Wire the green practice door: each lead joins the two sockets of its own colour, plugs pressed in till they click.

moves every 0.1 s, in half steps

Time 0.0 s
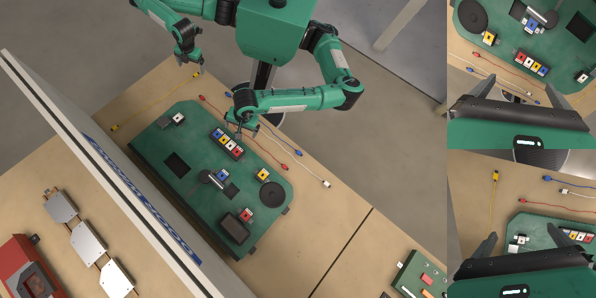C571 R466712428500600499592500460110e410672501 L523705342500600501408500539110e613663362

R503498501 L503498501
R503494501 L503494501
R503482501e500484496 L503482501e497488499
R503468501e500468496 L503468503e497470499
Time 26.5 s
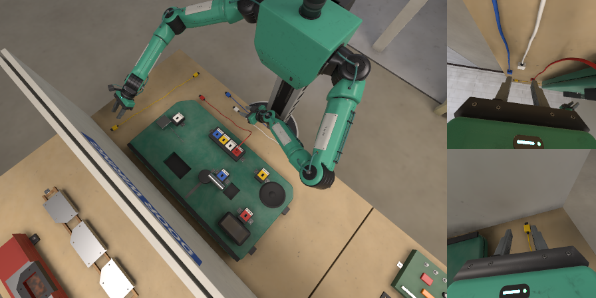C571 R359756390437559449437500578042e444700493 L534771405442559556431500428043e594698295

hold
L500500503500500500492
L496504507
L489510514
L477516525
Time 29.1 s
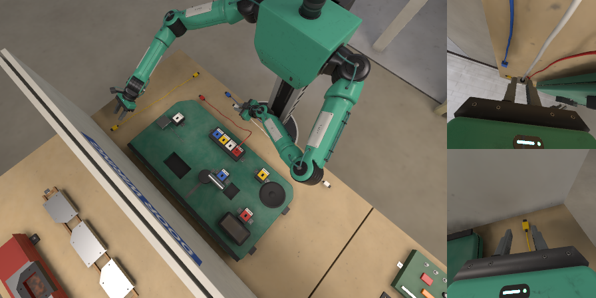C571 R358763391437559449437500578042e445702491 L524767409439559553446518418021e586701300

R500542503 L497428455535452468500
R501534501 L496438450537448466500
R504522501 L495448449538448465500
R503512503 L495454449537448466500
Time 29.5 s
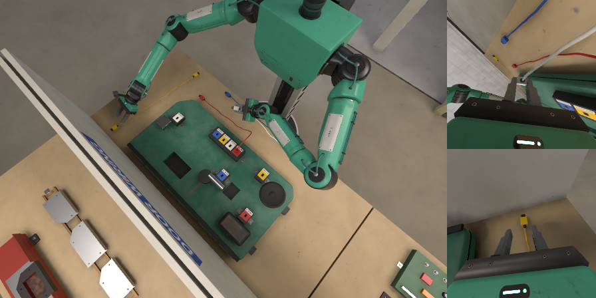C571 R357770391437559449437500578042e446706489 L522754398437562546489551415021e597696294

L495460449537450466500
L495466449537450466500
L495470449535452468500
L496472450534452466500
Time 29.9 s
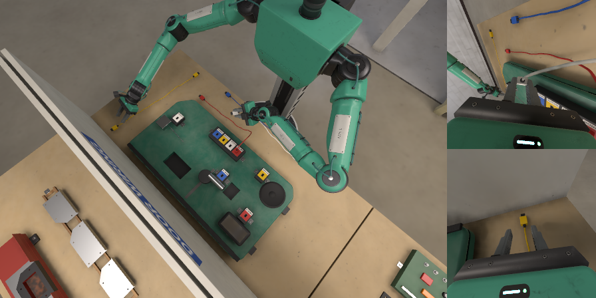C571 R357771391437559449437500578042e447707489 L520747387438567539533569435021e605692290

L496474450534452466500
L496478448535450468500
L495482446535450468500
L495484446537450466500
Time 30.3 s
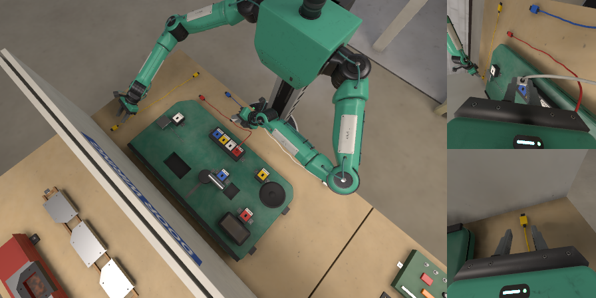C571 R357771391437559449437500578042e447707489 L519743376442573535569568473021e612689288

L495486446535450465500
L496488448535450465500
L496492448537450466500
L496496448537450466500
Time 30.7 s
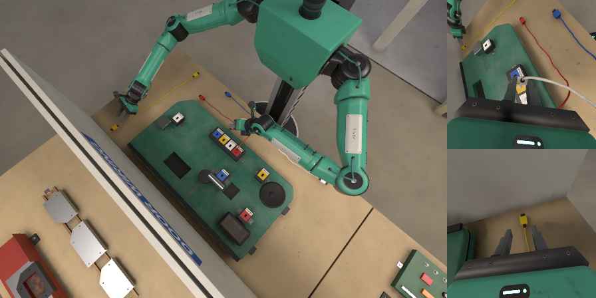C571 R357771391437559449437500578042e447707489 L517741364449578535586547519021e616686287

L495500449535450468500
L495504449534450466500
L496514453534454466500
L496522456533456470500
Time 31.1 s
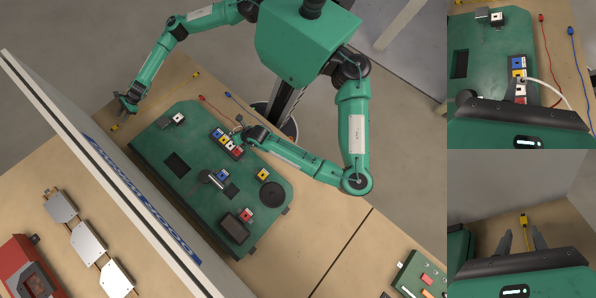C571 R357771391437559449437500578042e447707489 L515743354456581539580516558021e619686287

L497530463526464477500
L499532470517476483500
L500526480509486492500
L501520490503494497500
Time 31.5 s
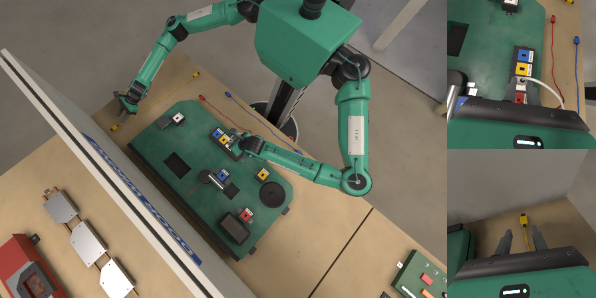C571 R357771391437559449437500578042e447707489 L515750348458581541570500571021e621689288

L503510497
L501502499500500500500
hold
L501498501
hold
